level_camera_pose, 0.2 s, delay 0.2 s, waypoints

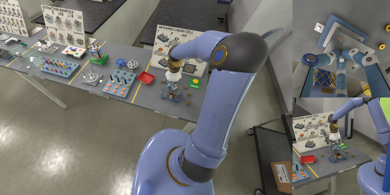R 165 607 460, 9 100 -4, 95 -10 -31, 2, tips 0 -10 146, 8 5 146, -7 4 146. Base. Camera 702, 0 85 53, 100 0 0
R541652365509600496595490469002t500500500i500500500m500500500 B500500500

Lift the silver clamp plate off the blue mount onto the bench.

R541651365509599496595490469000t500513493i485490489m514490490
